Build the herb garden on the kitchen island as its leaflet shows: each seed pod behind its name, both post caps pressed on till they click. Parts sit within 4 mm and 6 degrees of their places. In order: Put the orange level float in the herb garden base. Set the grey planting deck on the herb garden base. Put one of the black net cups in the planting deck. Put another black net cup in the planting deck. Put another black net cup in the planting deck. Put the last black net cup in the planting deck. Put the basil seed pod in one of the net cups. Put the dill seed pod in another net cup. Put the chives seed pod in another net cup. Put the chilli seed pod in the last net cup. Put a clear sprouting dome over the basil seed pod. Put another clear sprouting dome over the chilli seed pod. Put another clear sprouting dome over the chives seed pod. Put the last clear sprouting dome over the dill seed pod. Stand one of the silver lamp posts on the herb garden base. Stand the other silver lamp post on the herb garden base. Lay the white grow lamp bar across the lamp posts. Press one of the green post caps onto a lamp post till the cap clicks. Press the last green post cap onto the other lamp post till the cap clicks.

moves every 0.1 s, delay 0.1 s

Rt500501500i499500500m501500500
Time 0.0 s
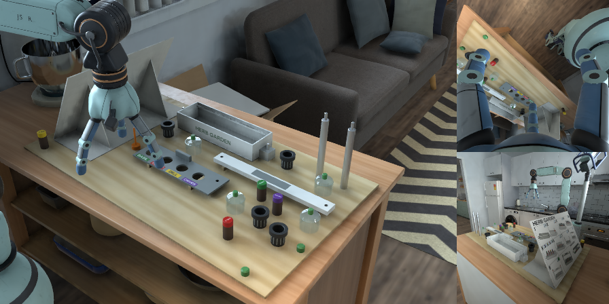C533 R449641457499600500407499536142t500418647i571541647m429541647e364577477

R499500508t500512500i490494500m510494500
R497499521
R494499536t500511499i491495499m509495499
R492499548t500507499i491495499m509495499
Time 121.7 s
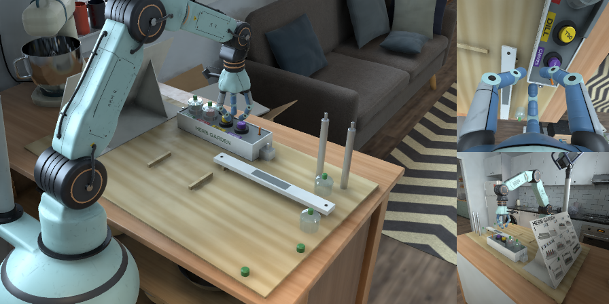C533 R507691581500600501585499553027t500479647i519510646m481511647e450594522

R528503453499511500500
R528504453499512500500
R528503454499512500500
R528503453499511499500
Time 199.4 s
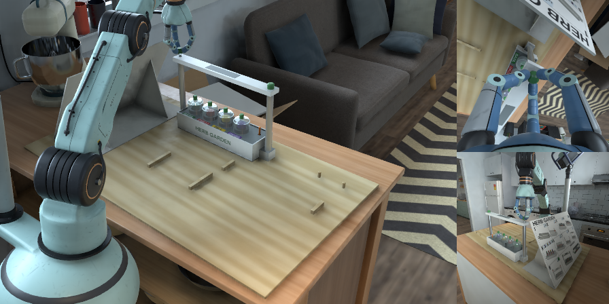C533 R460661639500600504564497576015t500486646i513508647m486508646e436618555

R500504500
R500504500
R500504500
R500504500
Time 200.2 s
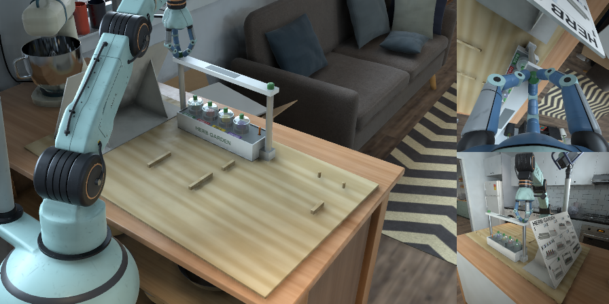C533 R460663639500600503565498576015t500486646i513508646m486508646e436617555

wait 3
R500500500
hold
R500501501
hold
Rt500505498i490495495m510496496
Rt500501499i498499499m502499499
Rt500498500i501501500m499501500
Rt500496500i503502500m497502500
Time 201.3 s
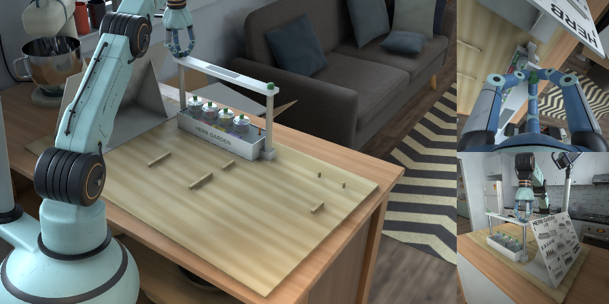C533 R460663639500600503565498576017t500485646i514509647m485509646e436617555

Rt500495500i504502500m496502500
hold
Rt500497500i503502500m498501500
Ri502501500
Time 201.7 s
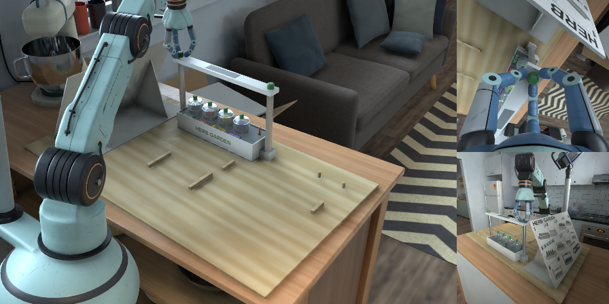C533 R460664639500600503565498576026t500480646i518511646m481511646e436617555

R500498499
R499492495t500498500
R497485489t500490501i508504500m493504500
R492482476t500483501i514508500m486508500
R489482465
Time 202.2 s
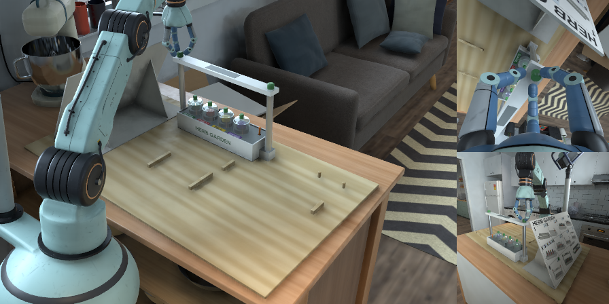C533 R459659636500600503565498576035t500474646i522513647m478512646e435609549

R487485459499500500500
R487490457498500500500
R487493458
R488494461498500500500
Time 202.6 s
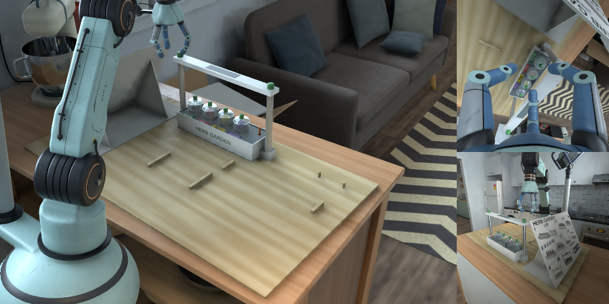C533 R454654618500600502565498576059t500462647i532519647m467519646e430591529

R490495469
R493497478
R497499490
hold
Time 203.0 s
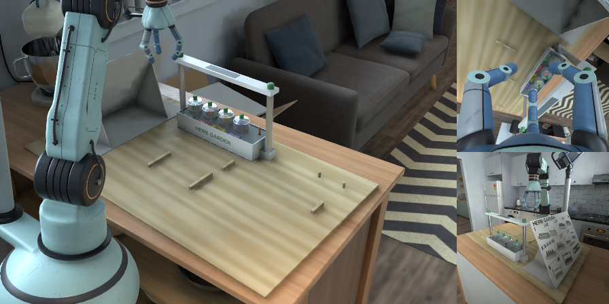C533 R450652605501600501564499576060t500462647i533519647m467519646e428586520

hold
hold
hold
hold
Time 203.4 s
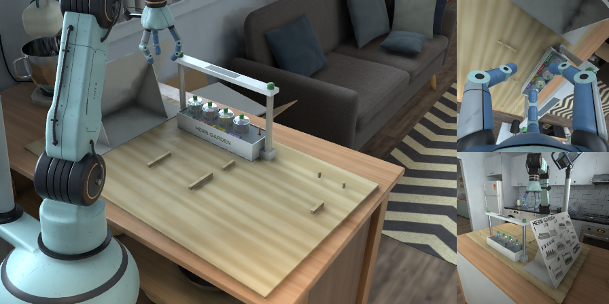C533 R450652605500600500565499576060t500462647i533519647m467519646e428586520

hold
hold
hold
hold
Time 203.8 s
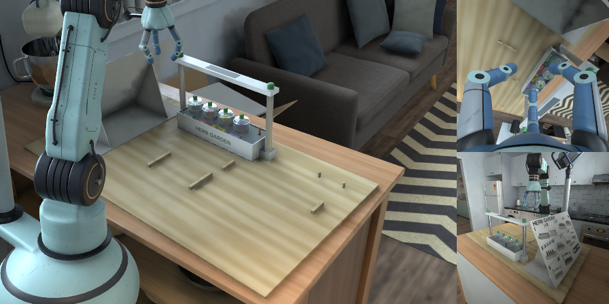C533 R450652605500600500565500576060t500462647i533519647m467519646e428586520

hold
hold
hold
hold
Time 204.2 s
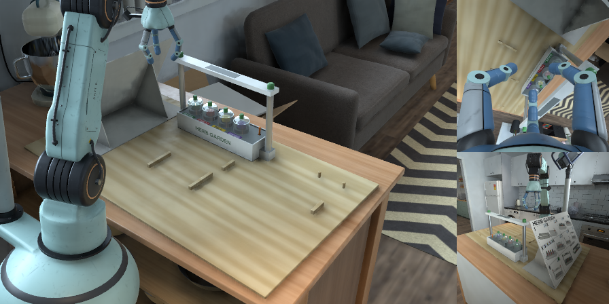C533 R450652605500600500565500576060t500462647i533519647m467519646e428586520

done
